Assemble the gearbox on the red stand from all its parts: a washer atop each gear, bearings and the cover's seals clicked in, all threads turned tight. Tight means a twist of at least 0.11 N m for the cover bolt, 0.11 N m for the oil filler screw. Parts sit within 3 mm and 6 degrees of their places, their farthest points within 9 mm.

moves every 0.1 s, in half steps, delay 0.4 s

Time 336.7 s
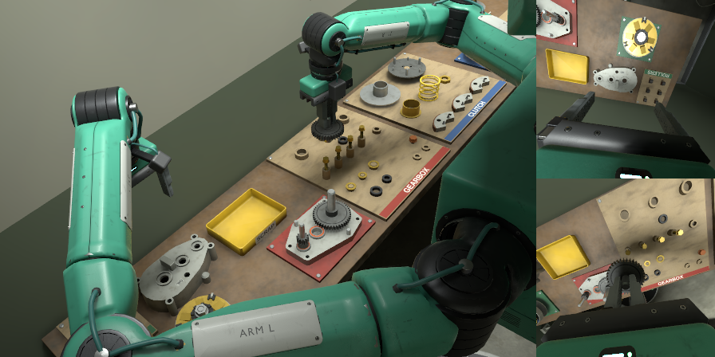C542 R515669479499600500580500560015e596638525 L428655404500600500434500425110e445626316

R478520396
R482544411
R488568432
R493586459
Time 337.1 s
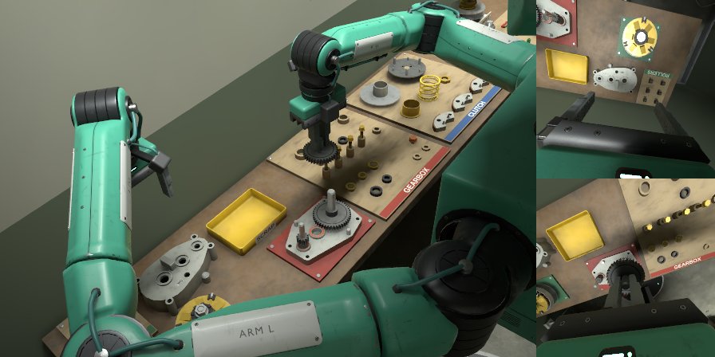C542 R509667456500600500580500560015e578636517 L428655404500600500434500425110e445626316

R499598483
R504588498
R506568502
R504540501
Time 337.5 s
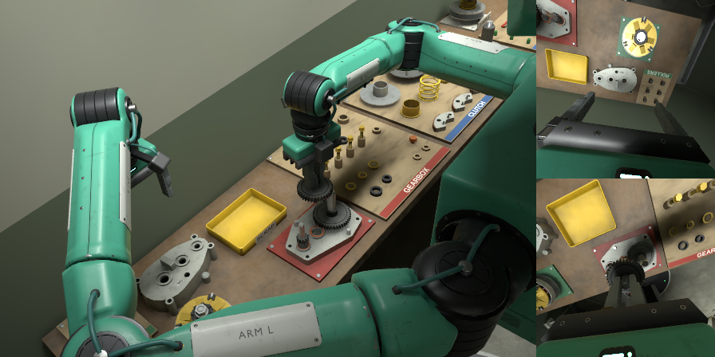C542 R505679438500600500580500560015e565640509 L428655404500600500434500425110e445626316

hold
R502498501
hold
hold
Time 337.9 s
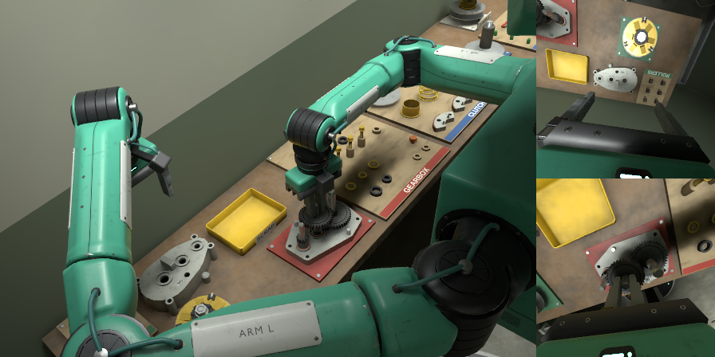C542 R505696437500600500580500560015e566650507 L428655404500600500434500425110e445626316

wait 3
R503500499
R502506501
R503512502498500499500
R503512502
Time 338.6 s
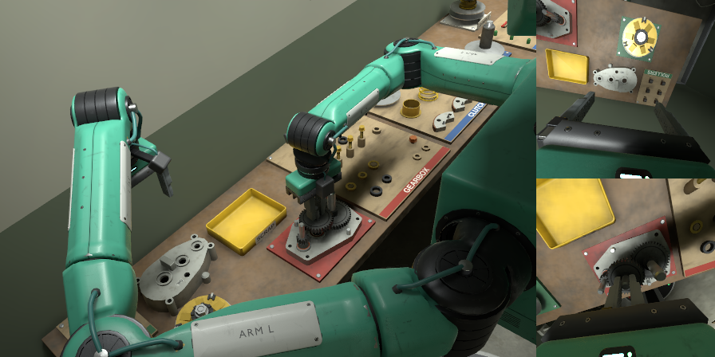C542 R505697437500600500580500560015e566652507 L428655404500600500434500425110e445626316

R503512499
R503514499
R503510499
hold
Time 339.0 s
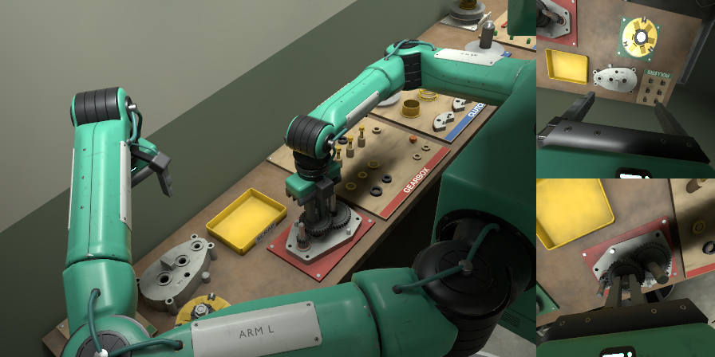C542 R505700438500600500580500560015e567653507 L428655404500600500434500425110e445626316

hold
R503502499500500500510
R503502499500500500508
hold
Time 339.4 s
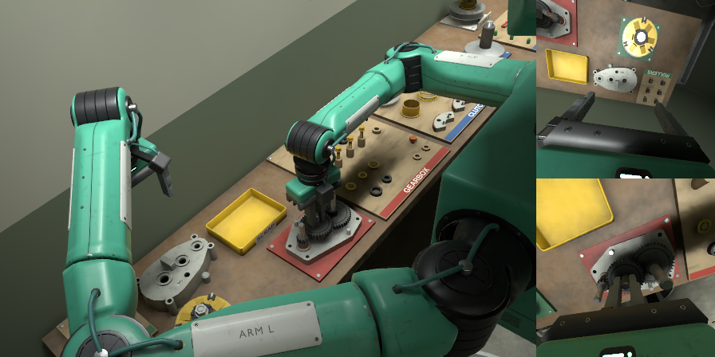C542 R505702438500600500580500560015e567654507 L428655404500600500434500425110e445626316

hold
R503484499
R503460499
R508438510
R518428524500498500500
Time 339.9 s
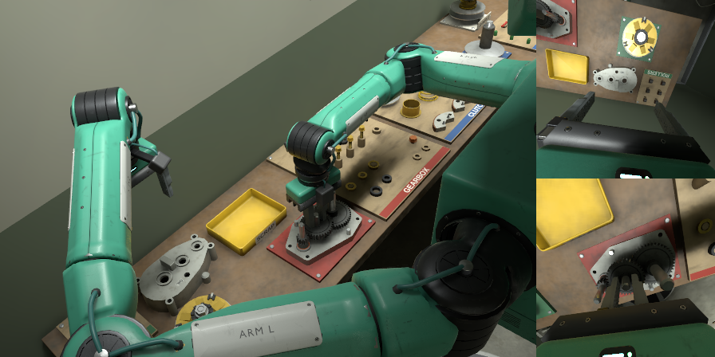C542 R505703438500600500580500560023e567655507 L428655404500600500434500425110e445626316

R532438546
R550458569
R560482586500498500517
R566502592
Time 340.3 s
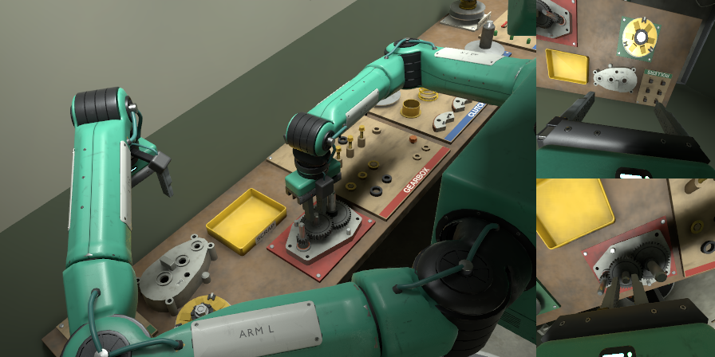C542 R505696438500600500580500560023e567651508 L428655404500600500434500425110e445626316

R564516591500498500500
R562526587
R561534584501498498500
R558544582501498498500
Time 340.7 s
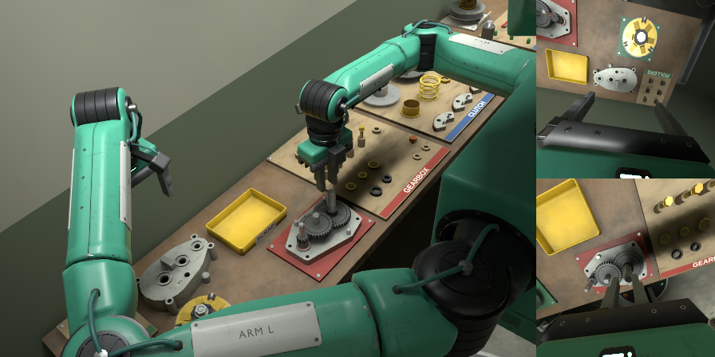C542 R514687451500600500579500561033e579646517 L428655404500600500434500425110e445626316

R554554574500498500500
R548564566500498500500
R535564548
R519556525
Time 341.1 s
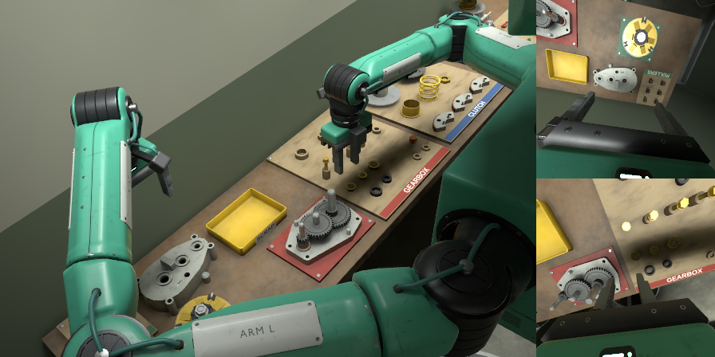C542 R526692470500600500579500562040e601648525 L428655404500600500434500425110e445626316

R509538508
R503516502
hold
hold
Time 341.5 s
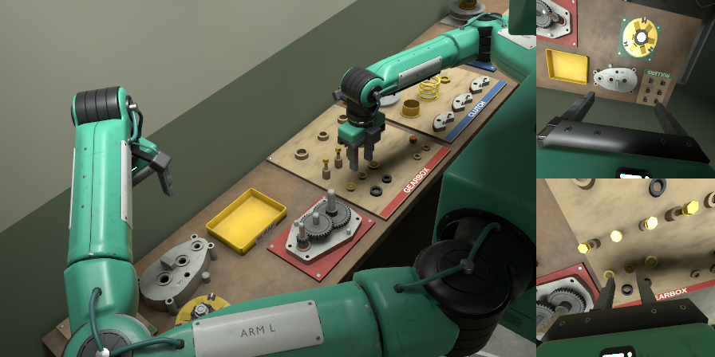C542 R536705483500600500578500563040e618652527 L429655404500600500434500425110e445626316

R501498498
hold
hold
R501504498
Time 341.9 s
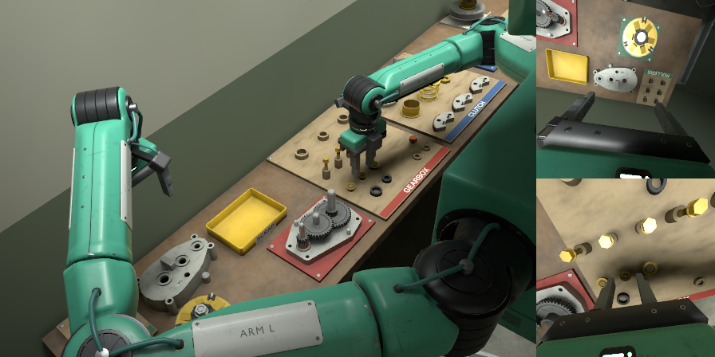C542 R537710485500600500578500563040e620654527 L428655404500600500434500425110e445626316

R501514498
R501522498
R503520499
R503514499499500502470
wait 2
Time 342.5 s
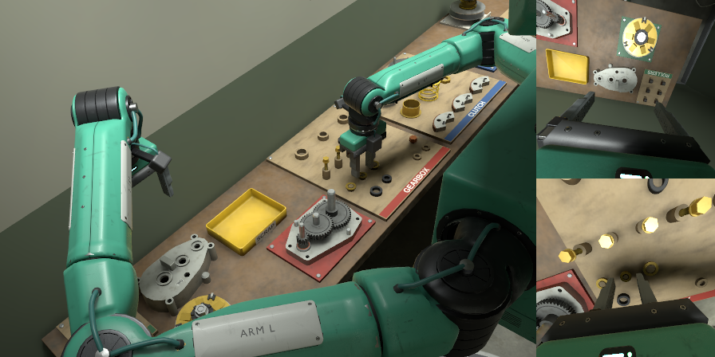C542 R537711485500600500578500563040e620654527 L428655404500600500434500425110e445626316

hold
hold
hold
R501484498
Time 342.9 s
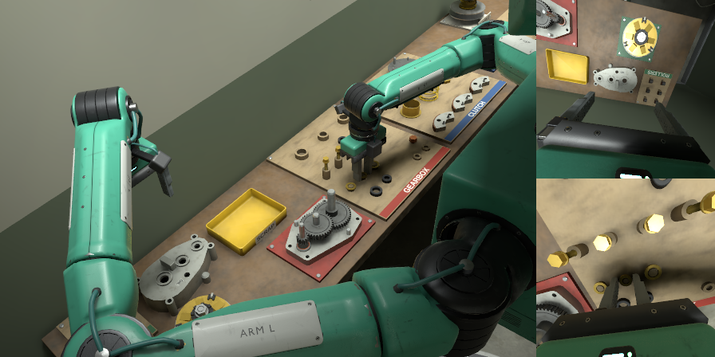C542 R537715485500600499578501563022e621656526 L428655404500600500434500425110e445626316

R499460497
R490434486502498501500
R479416467
R463414447
R451424429500498500500
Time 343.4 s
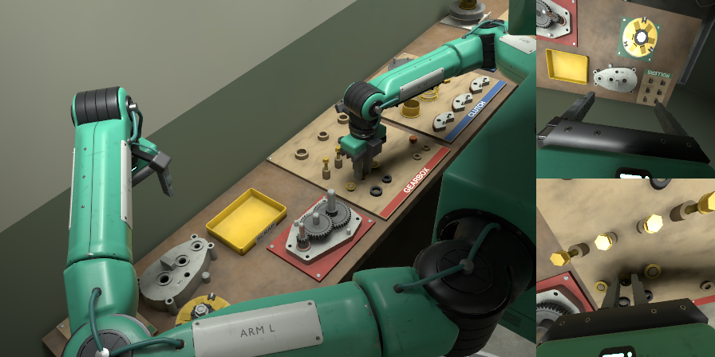C542 R537713485500600499578501563022e620656526 L428655404500600500434500425110e445626316

R443444416
R439458408500498500500
R435470406
R435478403500498500500
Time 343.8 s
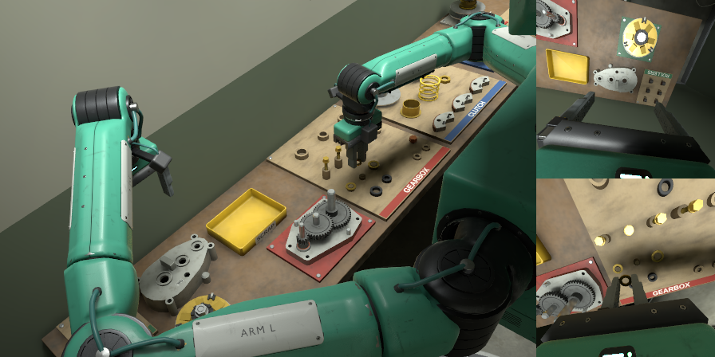C542 R531696477499600500577501564022e612650527 L429655404500600500434500425110e445626316

R436488404500498500500
R435496403
R435502406499498502500
R441508412
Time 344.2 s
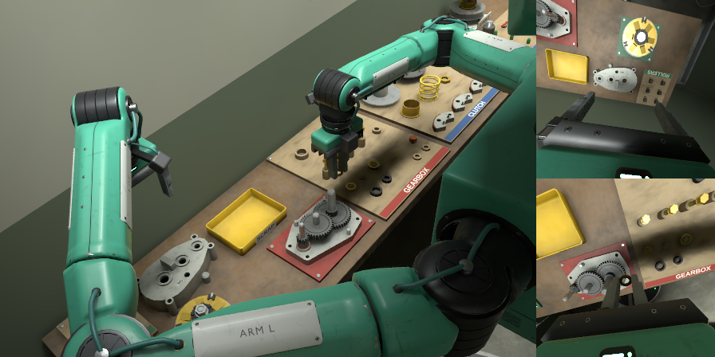C542 R517688458500600500576500565022e589648521 L428655404500600500434500425110e445626316

R452516427
R468522450
R485520473
hold
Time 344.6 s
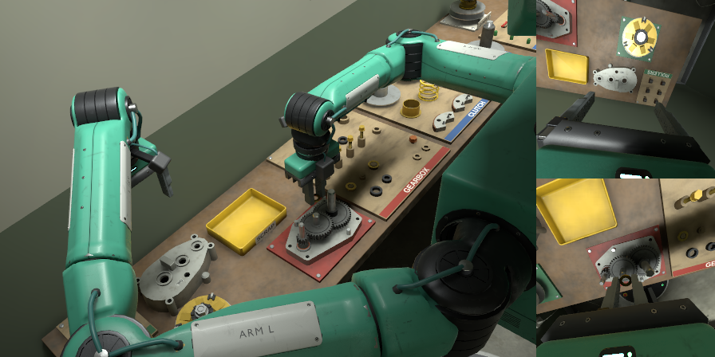C542 R503688438500600500575500566022e567647508 L428655404500600500434500425110e445626316

hold
R502498501500498500500
hold
R503498499
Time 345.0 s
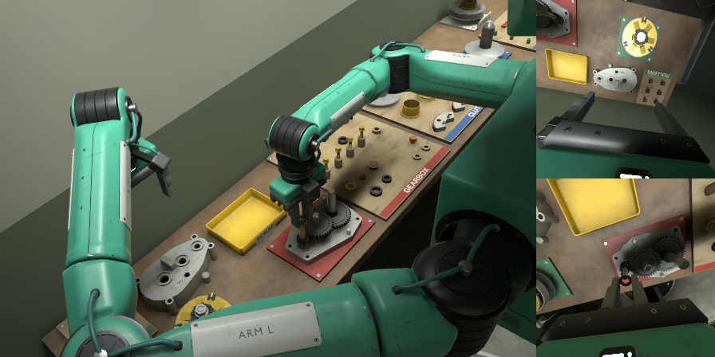C542 R497692428500600500575500566022e557649500 L428655404500600500434500425110e445626316

hold
hold
hold
R503502499
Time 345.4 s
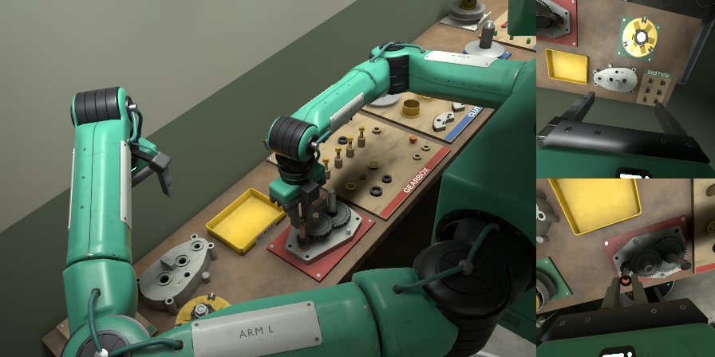C542 R497692428500600500575500567022e556649499 L428655404500600500434500425110e445626316

R504508501
R504512501
R504512501
R503516499
R502520501
